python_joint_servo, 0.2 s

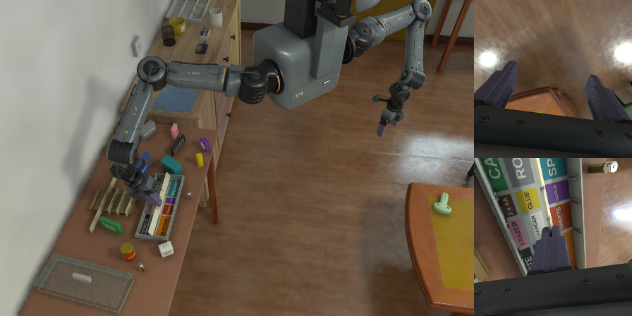R joints 73 130 -106 88 -62 37 90, 52 -675 723, 28 33 -90, 58 69 43, 1. L joints 64 97 -106 136 -56 -27 129, 187 397 625, 0 0 -100, -14 99 0, 94. Torso joints 461. Base. Camera 993 -909 1974, -57 35 -74, 55 84 -2
right.servo_j([1.273, 2.268, -1.842, 1.539, -1.074, 0.654, 1.563])
right.gripper.move(0.001)
left.servo_j([1.112, 1.691, -1.855, 2.381, -0.971, -0.467, 2.248])
left.gripper.move(0.094)
torso.move(0.461)
base.move(0.000, 0.000, 0.000)

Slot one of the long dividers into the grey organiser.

right.servo_j([1.282, 2.260, -1.863, 1.534, -1.061, 0.636, 1.567])
right.gripper.move(0.000)
left.servo_j([1.113, 1.696, -1.853, 2.383, -0.975, -0.464, 2.247])
torso.move(0.460)
